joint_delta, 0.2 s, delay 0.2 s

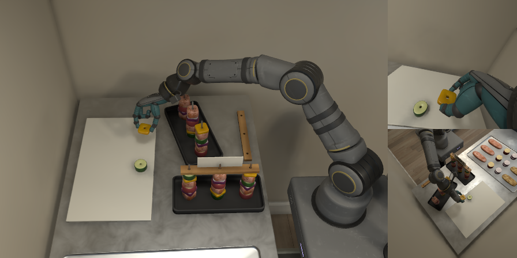R joints 49 43 21 72 32 39 -26, 601 -227 121, 18 47 -87, 93 -36 0, 19, tips 13 17 104, 13 60 105, 6 37 54. Torso joints 532. Base. Camera 492 614 1055, -3 -66 -75, -100 3 1

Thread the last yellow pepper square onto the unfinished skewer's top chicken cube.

R605405467549529538520486t501506499i501494499m500501499 B500500500
